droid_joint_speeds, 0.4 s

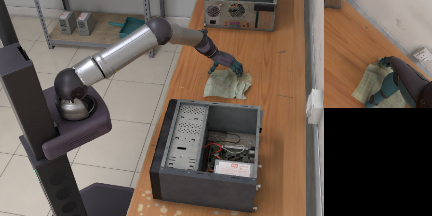R joints 2 77 26 56 95 -43 -82, 773 55 21, 7 1 -100, 81 -59 5, 96, tips 15 -23 117, 21 114 120, 4 113 122, -12 113 118, -28 106 101. Torso joints 693. Camera -205 -1105 1252, 35 63 -69, 84 -53 -7

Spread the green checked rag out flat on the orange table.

[0.00, 0.00, 0.00, 0.00, 0.00, 0.00, 0.01, 0.02, 0.000, 0.023, 0.011, 0.000, -0.030, 0.005, 0.000, -0.038, 0.000, 0.000, -0.037, 0.000, 0.000, -0.037, 0.010, 0.000]
